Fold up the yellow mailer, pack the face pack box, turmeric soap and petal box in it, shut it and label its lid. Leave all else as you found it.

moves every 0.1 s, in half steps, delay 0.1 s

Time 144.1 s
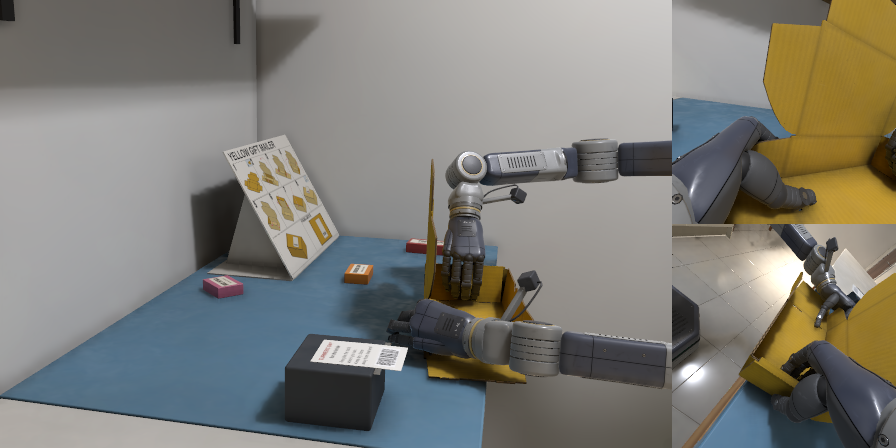C511 R563598576501600508487508401015t515530624i521559625m504562625r487559622l472560609e634541622 L533598526486550586590542490036t528502624i522449626m505452612r488415622l473413609e633590447

R499498496t500505499i500498500
Rt500504499i500499500
Rt501506499r500498499
R496498499t502517495i500494497m500497499r501497499
R494498503498500500500t503528489i500488495m500494498r501496499
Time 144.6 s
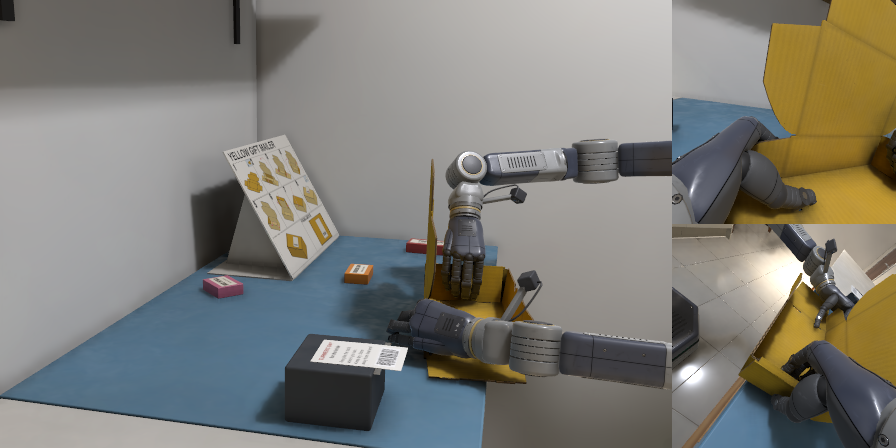C511 R562598576501600507487508401014t515531624i521558625m504561624r487557621l472558609e634541622 L533598526486550586590542490036t528502624i522449626m505452612r488415622l473413609e633590447

R494496503494500501500t504535484i499484493m500492497r501496498
R494494501492500501500r500496499
R494494499490500501500i499486495l500499500
R496494499486500502500t503529486i500486494m501496499r500496499
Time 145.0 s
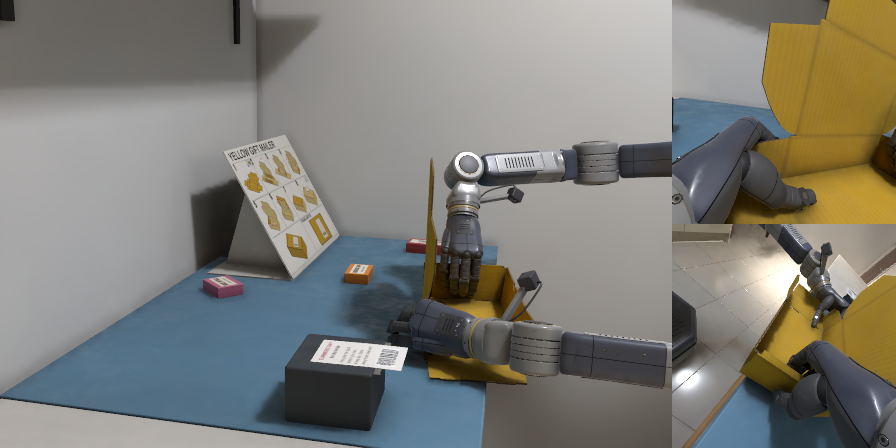C511 R562598577500600502487502401004t515537623i520555624m504556623r487556622l472558609e635543622 L533598526486550586590542491036t529502624i521449626m505452612r488415622l473413609e633590447

R496496499486500504500i500485494r501495498
R498496498486502502500r501494498
R498494500486502502500m500496498
R498496500486500502500t502529487l501498499
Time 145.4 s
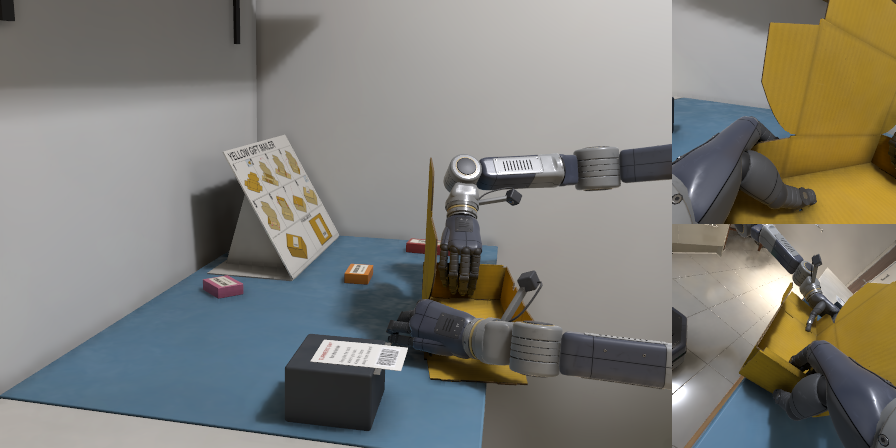C511 R562597577499600491487491401004t515537623i519555624m504556623r488556622l472558609e636546624 L533598526486549586590542491036t529502624i521449626m505452612r488415622l473413609e633591447

R498496498490500501500
hold
R495496497502502502500
R495498495508502501500
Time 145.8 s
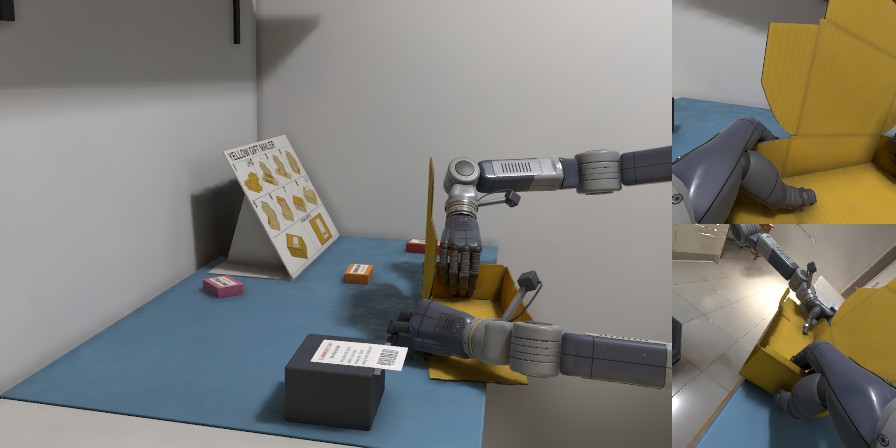C511 R562597577499599488487488402004t515537623i519555624m504556624r488556622l472558609e637547624 L533598526486549586590542491036t529502624i521449626m505452612r488415622l473413609e633591447

R497498494512502498500r501493497l501498500
R497498494512500498500e491480495
R497498492510500501500
R497496494510502501500
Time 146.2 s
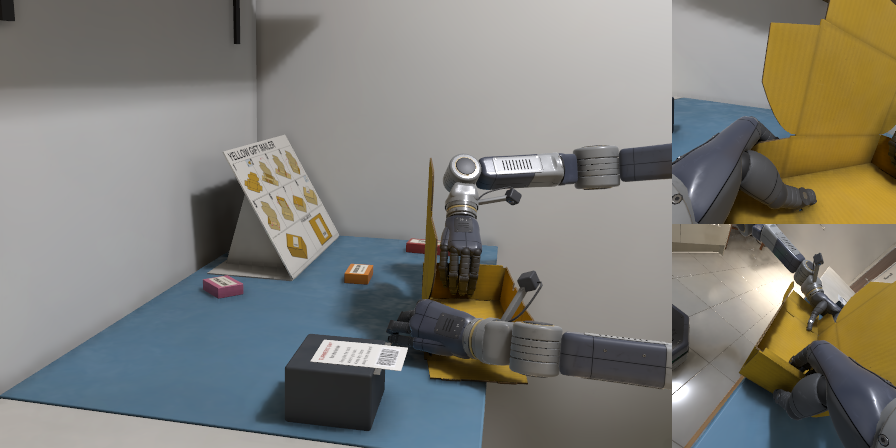C511 R562598577500600497487497401004t515536623i519555624m504556623r488556622l473557609e635544623 L533598526486549586590542491036t529502624i521449626m505453612r488415622l473413609e633590447

R497496494
hold
R497498496502500500500
hold
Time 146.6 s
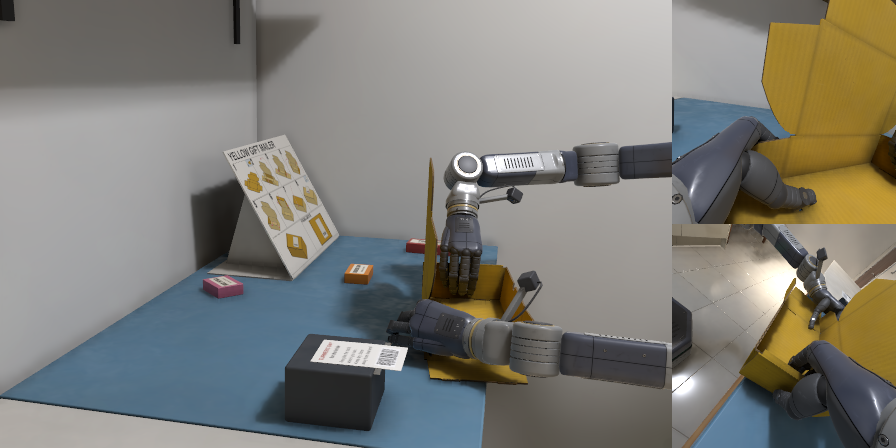C511 R562597577500600500487500401004t515536623i519555624m504556623r488556622l473557609e635543623 L533598526486549586590542491036t529502624i521449626m505453612r488415622l473413609e633590447

hold
Lt486492500m499481513r500507500l500509500
Lt486487500r500512500l500513500
Rt501529486i501486494m500495497l500499500 Lt486487501r500512500l500512500
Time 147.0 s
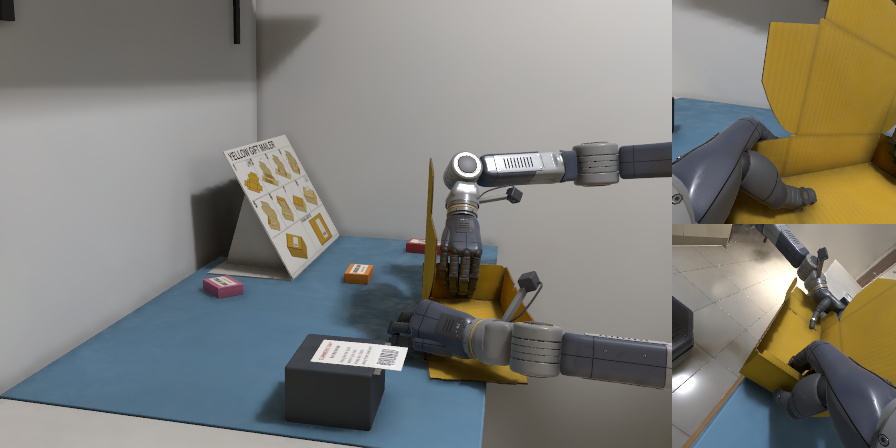C511 R562597577500600501487501401004t515536623i519555624m504556623r488556622l473557609e635543623 L533599525486550585590542490038t531496624i522447626m505440622r488421622l473421609e634591447

Lt484486501i499504499m499494503r500512500
Lt485486501r500506500l499506500
Lt485487500r500505500
Lt488497500i500506498m500501500r500508499l499510500
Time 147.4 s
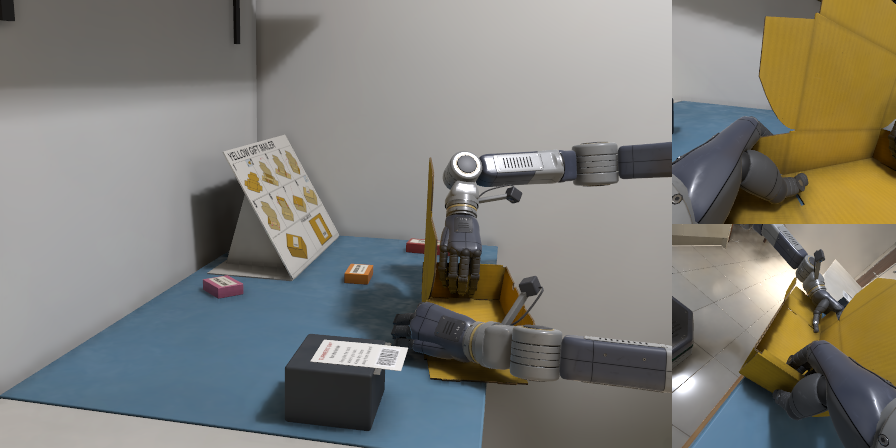C511 R561597577500600501487501401003t515536623i522554624m504556623r488556622l473556609e635543623 L533600526484551585589545490019t523475624i521449626m504434625r488430622l474426609e634591448

Lt492492498i499511496m500503499r500516499l499518500
R499500496 L507510503498498500500t494492497i499512495m500504498r500517499l499519500
R500502498 L507502505498494500500t495497499i499507497m500502499
R500504500i498487494r501493496 L507494505498492500500t497498500i500503499m500504501r500517498l496515499
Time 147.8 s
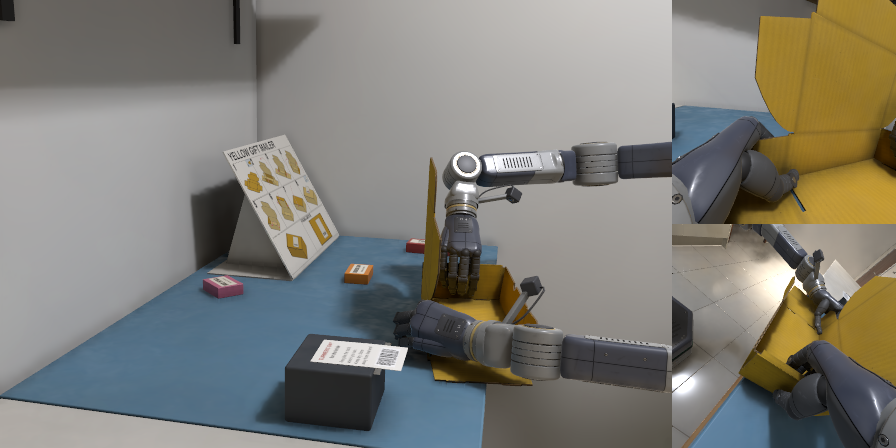C511 R561597577500600501487501401003t515536623i522554624m504556623r488556622l473557609e635543623 L532599526480551583588547491011t518472623i521455624m504437624r487439624l477440610e635592448

R500506500 L507486505498490500500t498500500i500502499m500503501r500512498l495509500
R502506498 L507480503498490502500t499502501i500501500m500502501r500506499
R502504498m501496498r500494497 L506476497t499503501r500503499
L504476483t500503501m500499500l500502499e497490480
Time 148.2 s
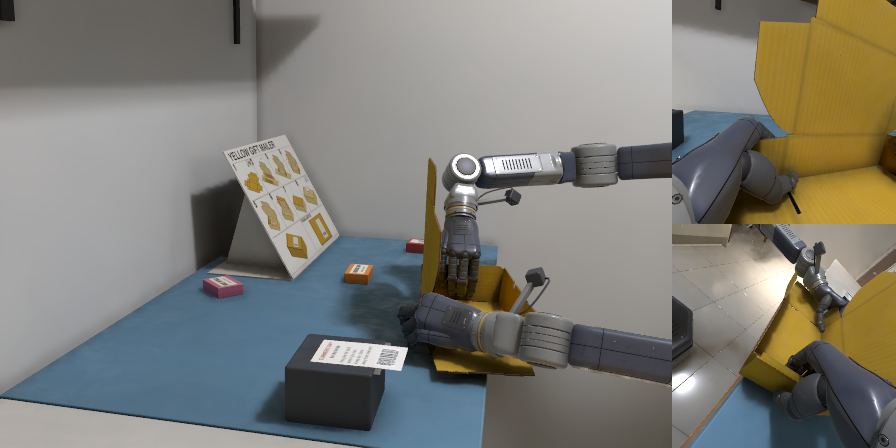C511 R561598577500600501487501401003t515536623i521554624m504556623r488556621l473557609e635543623 L533595526475553581587548496013t516475624i521454624m504439625r487451622l472449610e636591444

L501482464i500501500
R502504500500502500500 L498486444t500501500
L500482431t499501500
L503474419i500499500
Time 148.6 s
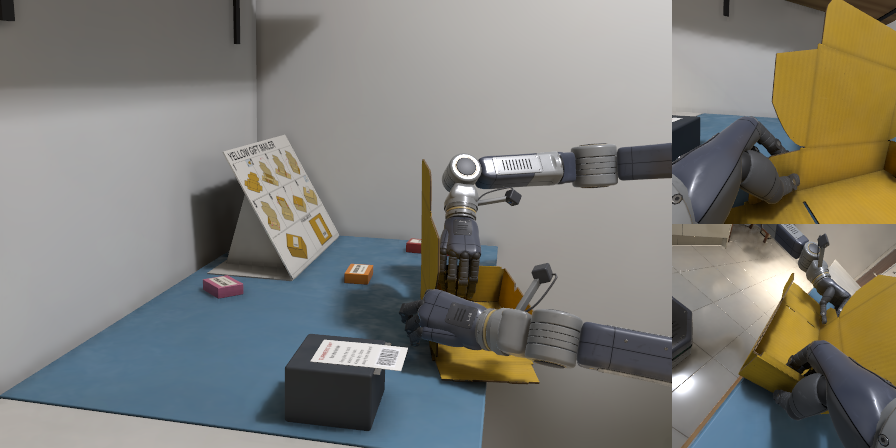C511 R561598576500600500487500401003t514536623i521554624m505556623r488557621l472558610e635543622 L533592514475552581587549496016t516478624i521455624m504439625r487452622l473451609e638591440

L507468408498500500500e517488465
L510466418486508502500t499500500e504472455
Rl501497499 L513472448467522507500t499491500i501492503m500499501r500494500l499497501e479454452
L512478474451530511500t500495500i501477503m500495500r500484500l499483501e459438455
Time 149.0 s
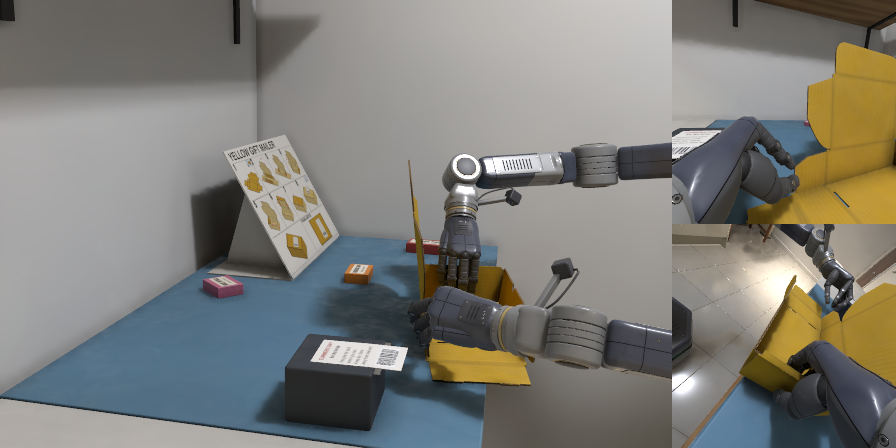C511 R561598576500600500487500401003t514537623i521555624m505556623r488556621l473557609e635543622 L535586498479561576585549484014t515476624i521456623m504439625r487451622l473450609e639585431

L510484488445532512500m500495500r500484501e452430460
L511486494445534510500i499485501r501491499
L512486496447534510500i499493500r500494500l501494499
L514486496447532512500
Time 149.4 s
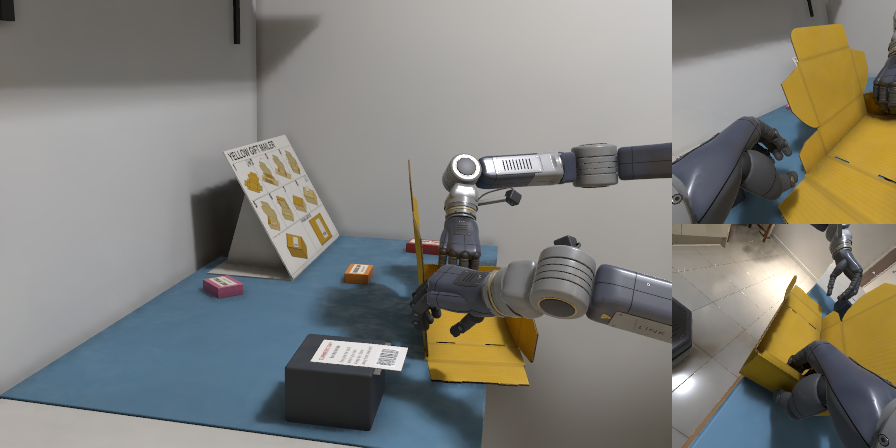C511 R561598576500600500487500401003t514537623i521555624m505556623r488556621l473557609e635543622 L537583494489587549572541444024t515473624i521434626m504434625r488436621l472433610e629570424

L518486497445532512500i500499499
L531478502453524509500r500499500l500499500e473432484
L552466511469510507500e498448474
L570456522484492504500e516466469
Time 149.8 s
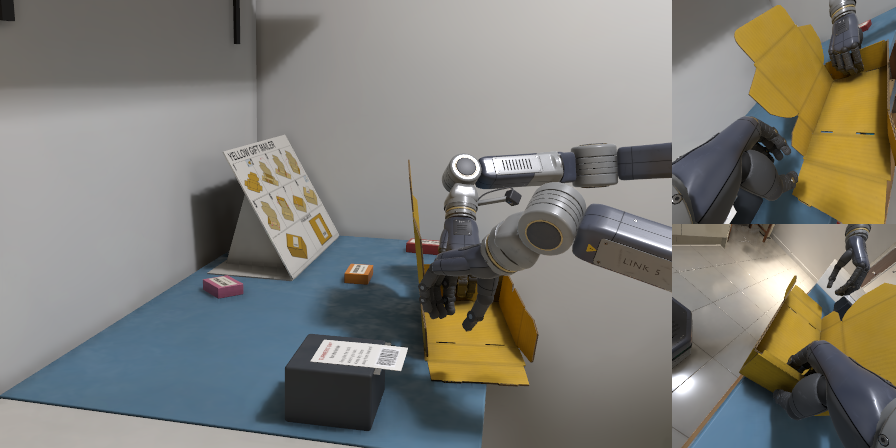C511 R561598576500600500487500401003t514537623i521555624m505556623r488556621l473557609e635543622 L544579494488598519558522422024t515473624i521434625m504434625r487433622l473431609e625556420

L583452543496476501500e516470473
L586456564500470500500
L579472584502470498500
L567486600502472498500
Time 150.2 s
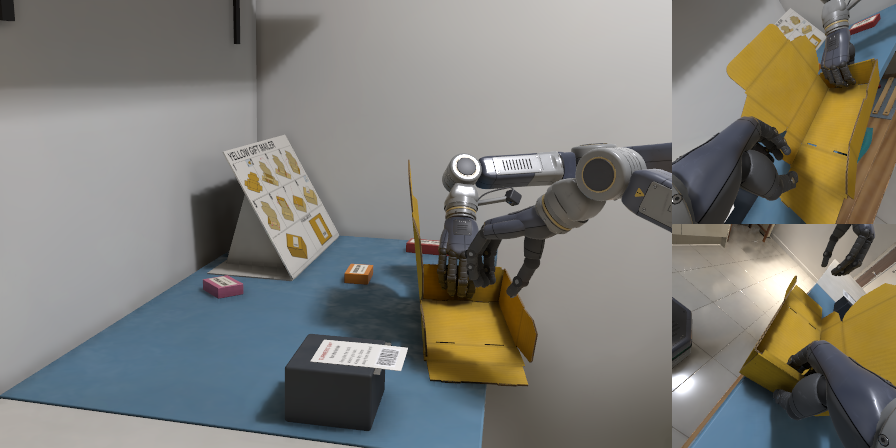C511 R561598576500600500487500401003t514537623i521555624m505556623r488556621l473557609e635543622 L562570507484598514573521435024t515473624i521434625m504434625r487433622l473431609e625550417

Rt501528487m500495498l501498499 L552494612502478498500e427476567
L539498618502482500500e419478586
L531500621500482500500e419480609
L528500623500478502500e424482630
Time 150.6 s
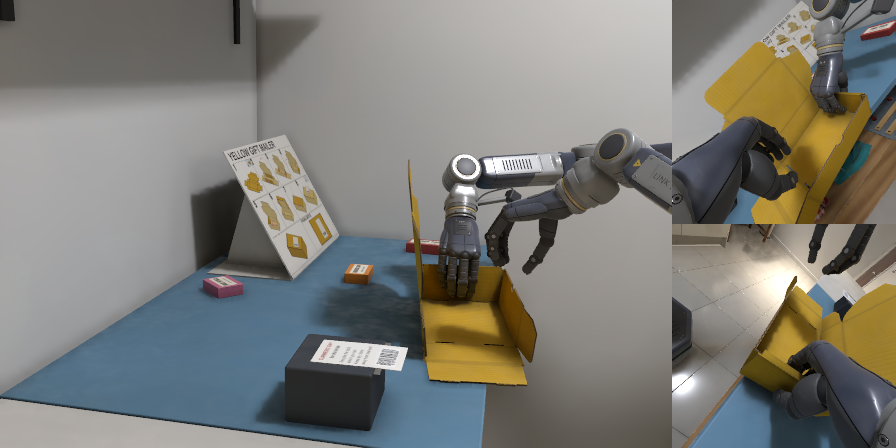C511 R561598576500600500487500401003t514537623i521555624m505556623r488556621l473556609e635543622 L572570536482598511583521448024t515473624i521434625m504434625r487433622l473431609e608545436

L524502624503472508500e437486642
L523508622506468511500e455490654
L521514620506466515500e474494657
L519518606506470515500e494506644
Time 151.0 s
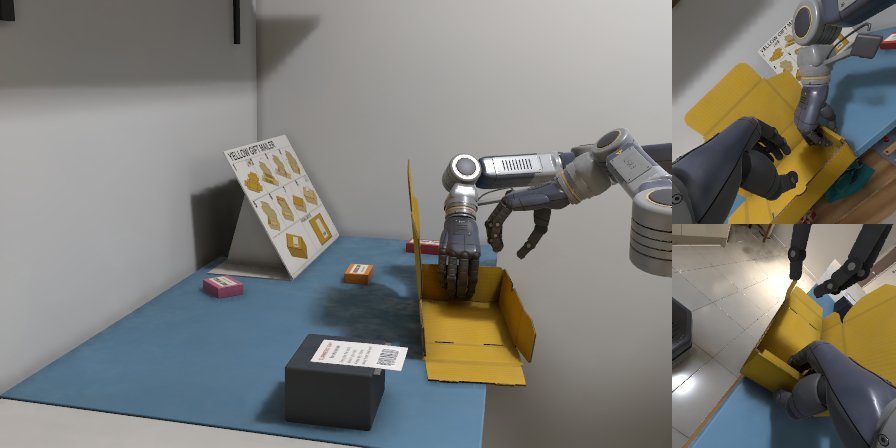C511 R561598576500600500487500401003t514537623i521555624m505556623r488556621l473556609e635543622 L575572559473596509590529468024t515473624i521434625m504434625r487433622l473431609e597542469

L513522579506482511500e506510602
L505530550503490506500e508514557
L495536525e506514527
L493532511
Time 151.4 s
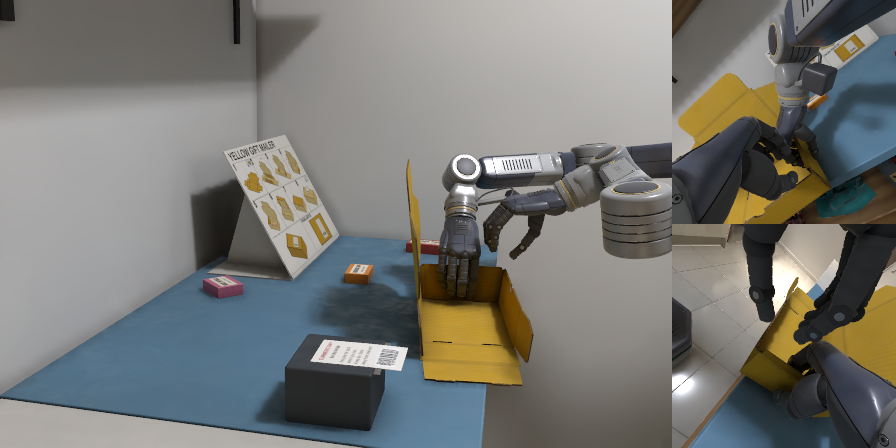C511 R561598577500600500487500401003t515537623i521555624m505556623r488556621l473556609e635543622 L576578572467594508591534478024t515473624i521434625m504434625r487433622l473431609e599544485

L496516503
hold
hold
hold
hold
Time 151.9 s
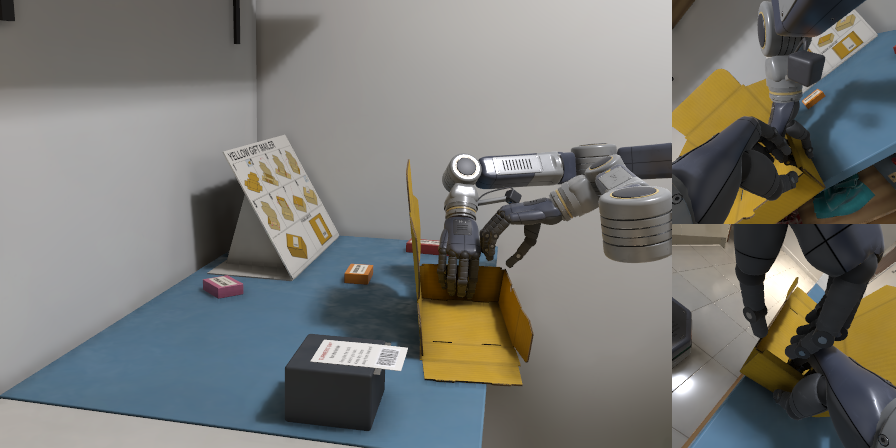C511 R561598577500600500487500401003t515537623i521555624m505556623r488556621l473556609e635543622 L575580573467594508591534478024t515473624i521434625m504434625r487433622l473431609e599545486

hold
L502498498
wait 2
L499506494500504500500
L497514490500506500500
Rt500527487r501493497l501499500 L497518492
L499518496500502500500
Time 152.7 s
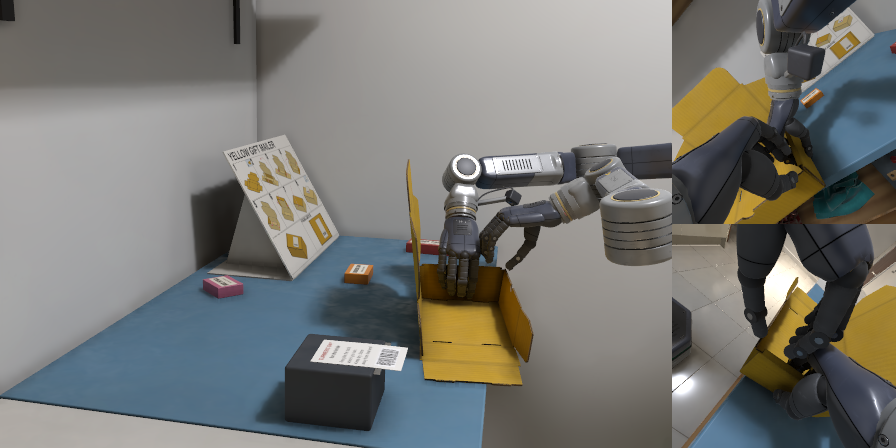C511 R561598577500600500487500401003t515537623i521555624m505556623r488556621l473556609e635543622 L575582572467594509591534475024t515473624i521434625m504434625r487433622l473431609e599547483

L500518498m500499501
L498520498500500500500
L498520498t499500500m500499501
L497524496t499499500
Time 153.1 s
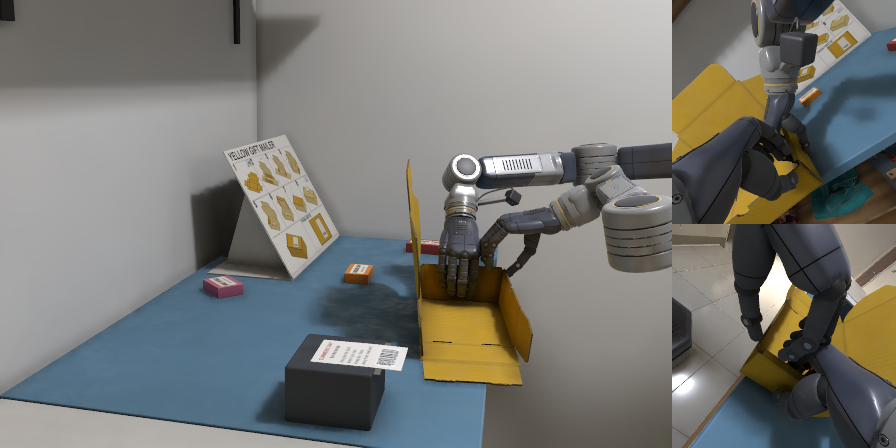C511 R561598577500600500486500401003t514537623i521555624m505556623r488556621l473556609e635543622 L575584572466594510590535475025t515474625i521434625m504434625r487433622l473431609e599549483

R502502500 L497524496m500498500
Lt500498500i501500501
hold
hold
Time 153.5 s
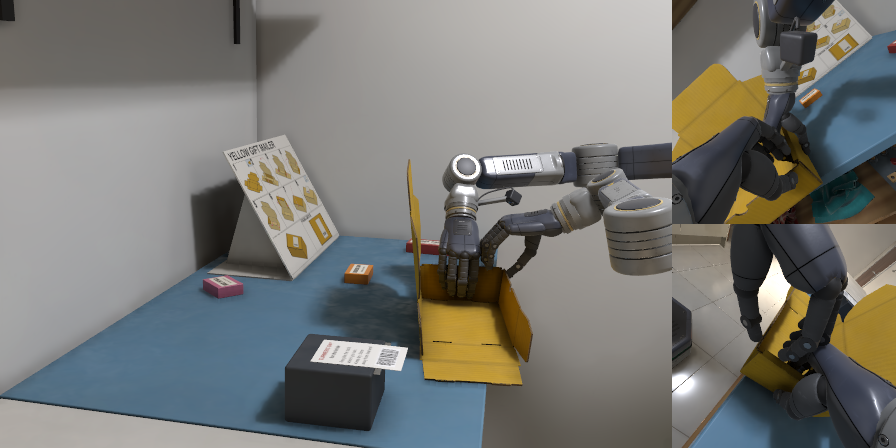C511 R561598577500600500486501401003t514537623i521555624m505556623r488556621l473556609e634543622 L575585572465593511590537475025t515473625i521433625m504434625r487433622l473431609e599549482

Rm500494497l500498499
L498524498
L498528498i500500501
L498532498
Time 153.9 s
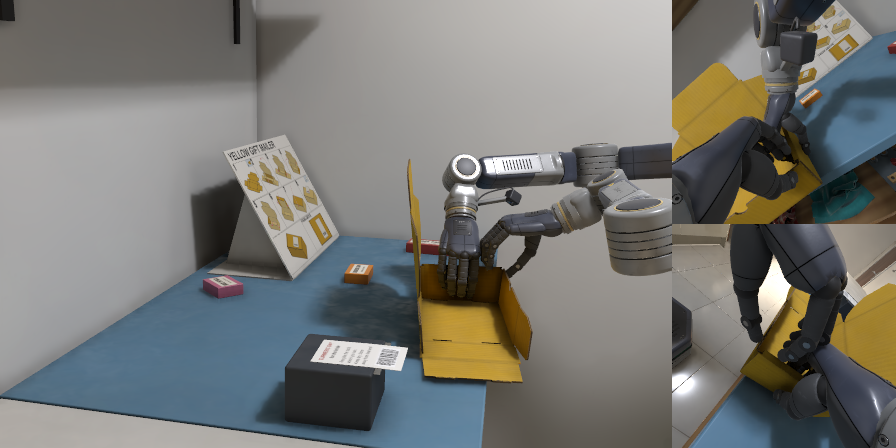C511 R561598577500600501486501401003t514537623i521555624m504556623r488556621l473556609e634544622 L575585572465593511589537475024t515473625i521433625m504434625r487433622l473431609e599549482

L497534496t499498499m499499500
L495536497
hold
hold
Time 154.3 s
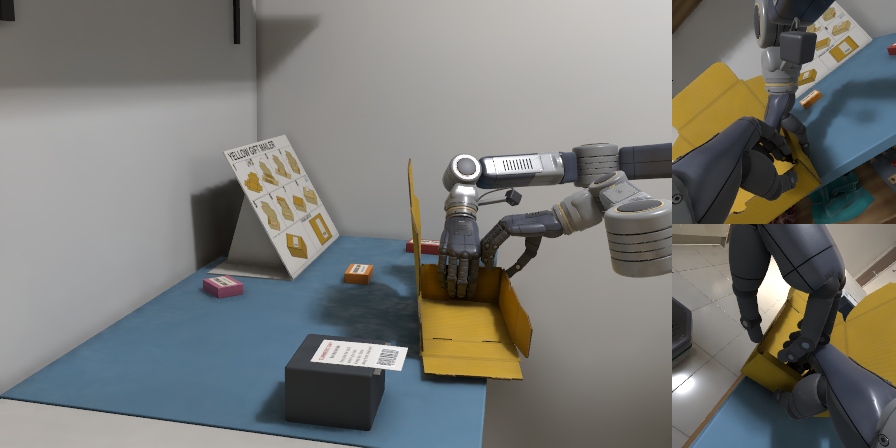C511 R561598577500600501486501401003t514537623i521555624m504556623r488556621l473556609e634544622 L575585572464592512589538475024t515472624i521433625m504434625r487433622l473431609e600550482

Lt500499500i501501502
Lm500498501
hold
L495536497t500501500
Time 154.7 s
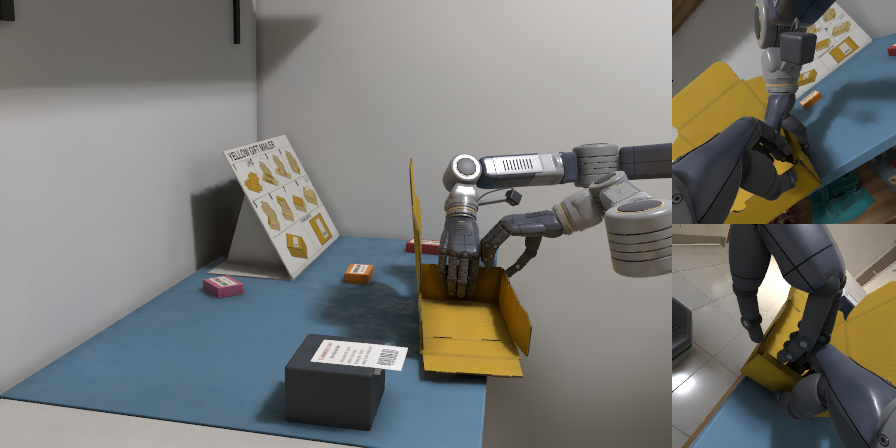C511 R561598577500600501486501401003t514537623i521555624m504556623r488556621l473556609e634544622 L575585572464592512589538475023t515472624i522434626m504433625r487433622l473431609e600550482

hold
L497522496t500508500i500492500m500491500r500492500l500492500e501498504
L499498496t500516501i500483500m501483500r500489500l500484500e496484503
L500472498t500523500i500471498m501473499r500483501l500481500e495476505
